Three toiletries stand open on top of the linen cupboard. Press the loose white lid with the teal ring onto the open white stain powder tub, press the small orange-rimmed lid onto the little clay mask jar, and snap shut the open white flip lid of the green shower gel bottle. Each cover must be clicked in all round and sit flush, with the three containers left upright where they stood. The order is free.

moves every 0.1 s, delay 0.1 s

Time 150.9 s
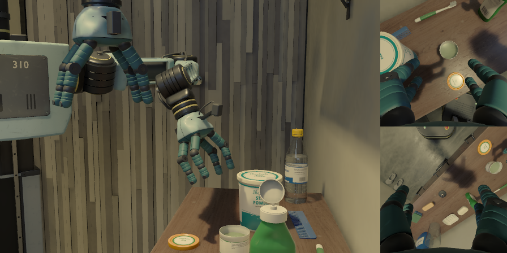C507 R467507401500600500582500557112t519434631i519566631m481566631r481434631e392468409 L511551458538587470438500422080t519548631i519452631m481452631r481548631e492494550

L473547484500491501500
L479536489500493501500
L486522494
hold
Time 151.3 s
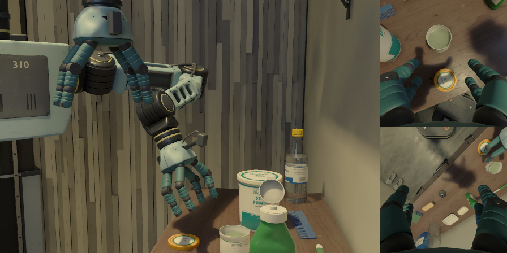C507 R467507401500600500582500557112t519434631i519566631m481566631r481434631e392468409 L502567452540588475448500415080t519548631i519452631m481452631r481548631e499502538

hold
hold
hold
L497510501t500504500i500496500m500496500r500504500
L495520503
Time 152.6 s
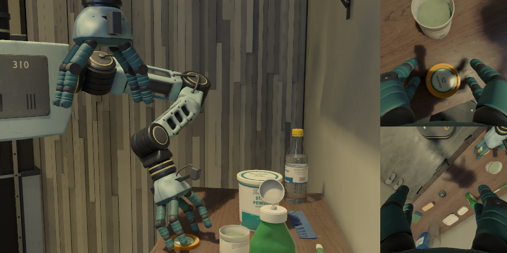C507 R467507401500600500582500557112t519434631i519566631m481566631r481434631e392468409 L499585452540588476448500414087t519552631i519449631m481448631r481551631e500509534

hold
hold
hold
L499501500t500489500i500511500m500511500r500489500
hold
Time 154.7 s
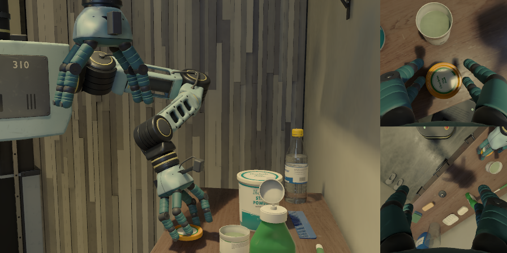C507 R467507401500600500582500557112t519434631i519566631m481566631r481434631e392468409 L501578451540588475446500416065t519541631i519459631m481458631r481543631e500508535

L524473489500507500500r500495500
L522483489500507500500r500494500
L515491492
L508495496
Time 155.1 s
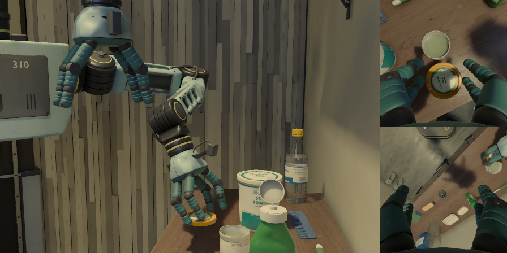C507 R467507401500600500582500557112t519434631i519566631m481566631r481434631e392468409 L508571449537589473441500420065t519541631i519459631m481458631r481543631e499504537

Lm500506499
Lr500493499
hold
hold
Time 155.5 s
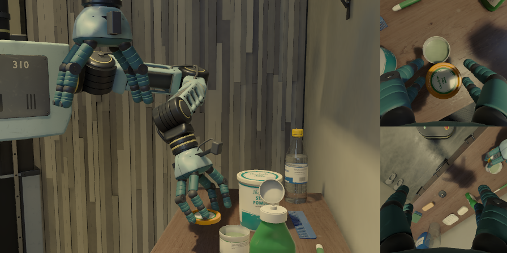C507 R467507401500600500582500557112t519434631i519566631m481566631r481434631e392468409 L510569447537589472439500421065t519541631i519459631m481458631r481542631e499504537

Lm500507500r500493500
L503500499498500498500r500493500
L512501498495500494500
L521502496493500491500r500492500
L528503494491500488500m500508500
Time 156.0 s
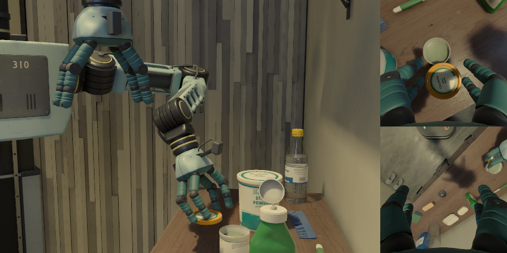C507 R467507401500600500582500557112t519434631i519566631m481566631r481434631e392468409 L511570447539587470439500421065t519541631i519459631m481458631r481542631e499504537

L527503492491500489500
L523503491493500490500
L517503491495500493500m500509500r500492500
L511505492
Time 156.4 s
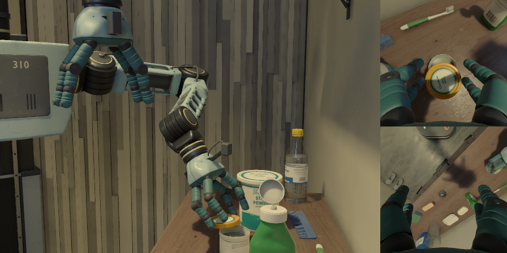C507 R467507401500600500582500557112t519434631i519566631m481566631r481434631e392468409 L520571444548579463439500421065t519541631i519459631m481458631r481542631e499504538

L508505493r500491500
L506504494
L505502496500500500500m500509500
L504500496501500501500
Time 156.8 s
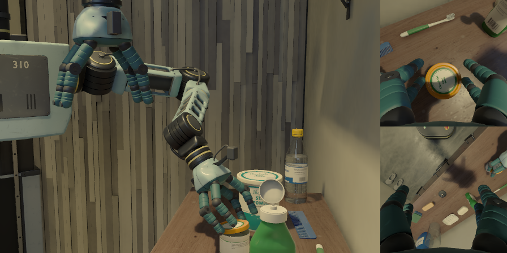C507 R467507401500600500582500557112t519434631i519566631m481566631r481434631e392468409 L524572442551577461439500421065t519541631i519459631m481458631r481542631e500506536

L503501497503500504500m500510500
L503502497506500508500r500490500e504499490
L502505498508500511500
L502505498510500512500m500510500
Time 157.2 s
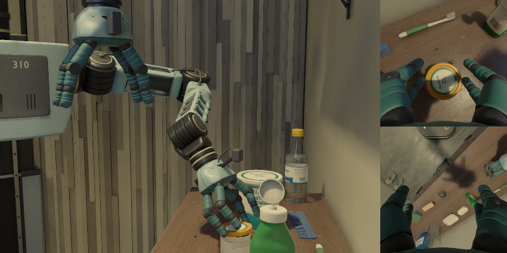C507 R467507401500600500582500557112t519434631i519566631m481566631r481434631e392468409 L525573441548580463439500421065t519541631i519459631m481458631r481542631e500506534

L500505499508500511500
L499502499505500507500m500511500
hold
Lr500489500
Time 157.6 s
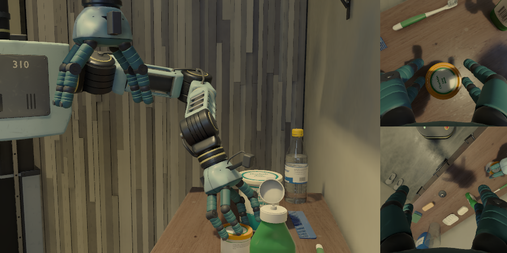C507 R467507401500600500582500557112t519434631i519566631m481566631r481434631e392468409 L526575440538588471439500421065t519541631i519459631m481458631r481541631e501506531

hold
hold
Lt500509500i500491500m500502501r500499501
Lm500500501r500501501
Lm500499501r500503501
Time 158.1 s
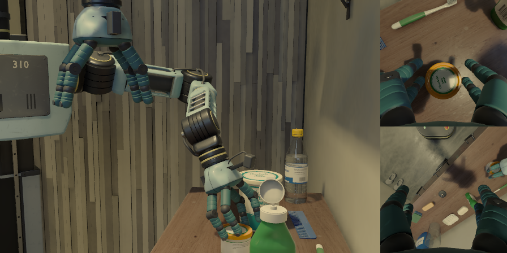C507 R467507401500600500582500557112t519434631i519566631m481566631r481434631e392468409 L526575440537588471439500421073t519545631i519456631m481457632r481542632e502506530

Lm500499501r500503501
Lm500498500r500504500
Lm500495499r500505499
Lm500495499
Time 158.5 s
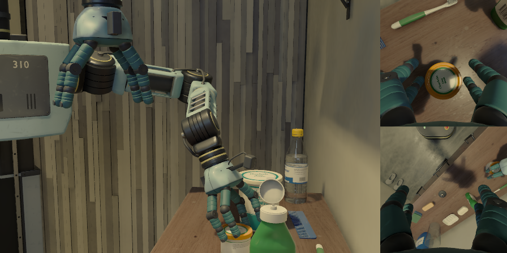C507 R467507401500600500582500557112t519434631i519566631m481566631r481434631e392468409 L526575440537588471439500421082t519549631i519451631m481455632r481546632e502506530

L499499501m500496499r500503499
hold
hold
L499495500
L499490500
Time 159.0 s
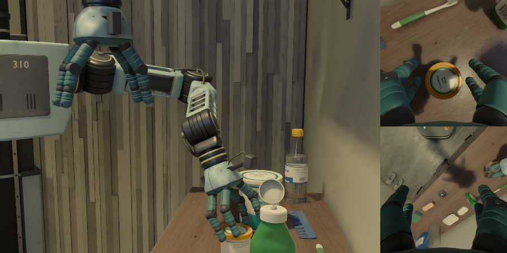C507 R467507401500600500582500557112t519434631i519566631m481566631r481434631e392468409 L526575441537588471439500421082t519549631i519451631m481451631r481549631e502506530

L499486500
L498486500
hold
hold
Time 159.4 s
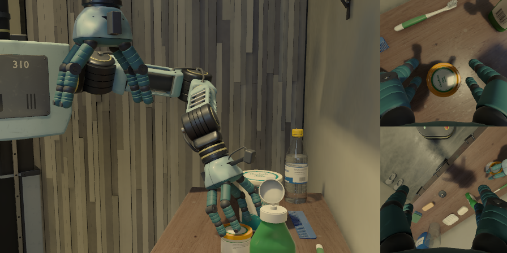C507 R467507401500600500582500557112t519434631i519566631m481566631r481434631e392468409 L526572440537588471439500421082t519549631i519451631m481451631r481549631e501506531

L499497500
hold
hold
hold
Lt500487500i500513500m500512500r500488500
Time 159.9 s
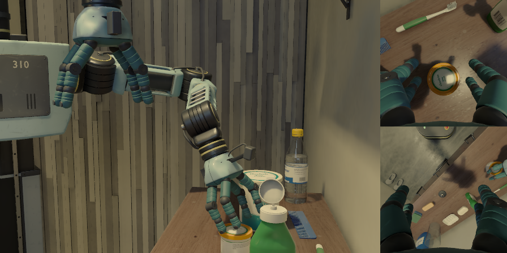C507 R467507401500600500582500557112t519434631i519566631m481566631r481434631e392468409 L526571440537588471439500421082t519549631i519451631m481451631r481549631e501505531

hold
Lt500488500i500512500m500511500r500489500
Lt500489500i500512500m500511500r500489500
Lt500495500i500505500m500510500r500490500
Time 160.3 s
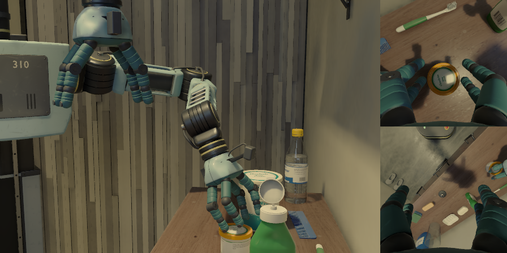C507 R467507401500600500582500557112t519434631i519566631m481566631r481434631e392468409 L526571440537588471439500421059t519537631i519462631m481461631r481539631e501505531

Lt500495500i500505500m500505500r500495500
Lt500499500i500501500
Lt500494499i500509498m500508498r500492498
Lt500499500i500503500m500502500r500498500
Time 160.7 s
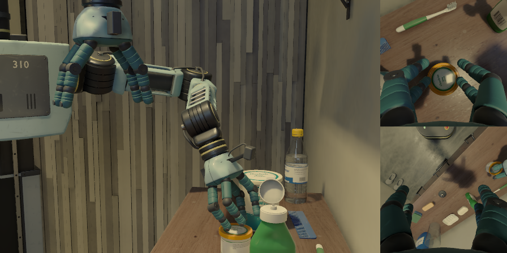C507 R467507401500600500582500557112t519434631i519566631m481566631r481434631e392468409 L526571440537588471439500421046t519530631i519468631m481469631r481531631e501505531

Lt500495500i500508499m500508499r500492499
L499501500t500501501i500499501m500499501r500501501
L499504500m500498500r500502500
L499507500
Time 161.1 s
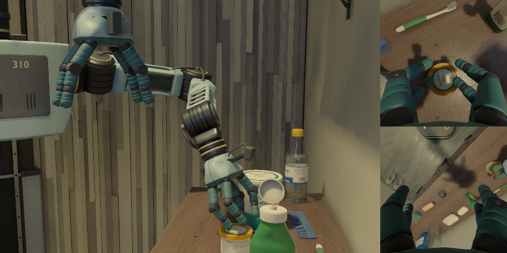C507 R467507401500600500582500557112t519434631i519566631m481566631r481434631e392468409 L526571440537588471439500421036t519527631i519474630m481474631r481526631e501505531

L499508501i500498500m500498500r500502500
L498509501
L498511501
L499513501
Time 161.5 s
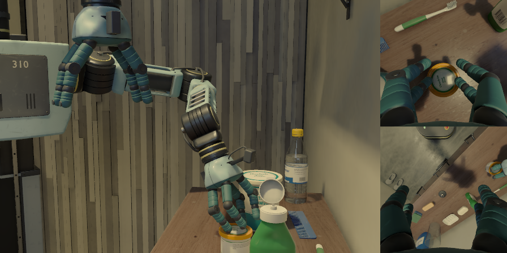C507 R467507401500600500582500557112t519434631i519566631m481566631r481434631e392468409 L526572440537588471439500421041t519528631i519471631m481471631r481528631e501506531

L499516501
L499517501m500500501r500502501
hold
L499516502501500501500r500503502
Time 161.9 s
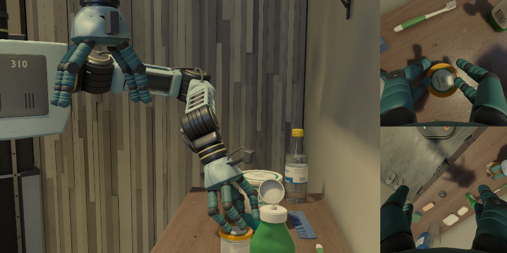C507 R466507401500600500582500557112t519434631i519566631m481566631r481434631e393469409 L526573440538588471439500421041t519528631i519471631m481470630r481527630e502506530

Lm500501502r500504502
Lm500502502
L501501500500500500500
Lr500505503
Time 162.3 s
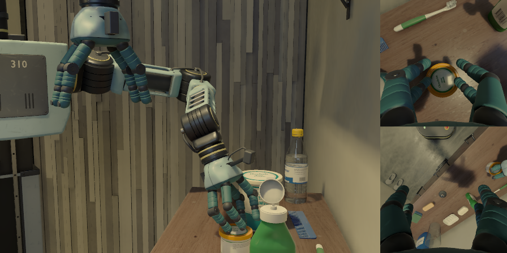C507 R466507401500600500582500557112t519434631i519566631m481566631r481434631e393469409 L526573440538588471439500421041t519528631i519471631m481470630r481527630e502506530

R501500500 Lm500502502
Lr500505502
hold
L499502500
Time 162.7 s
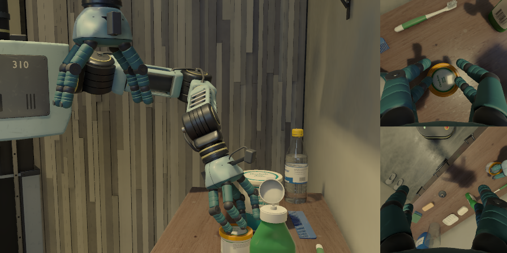C507 R467507401500600500582500557112t519434631i519566631m481566631r481434631e393469409 L526572440537588471439500421041t519528631i519471631m481472632r481529632e502506530

L499501500
L499500500
L499499501
hold
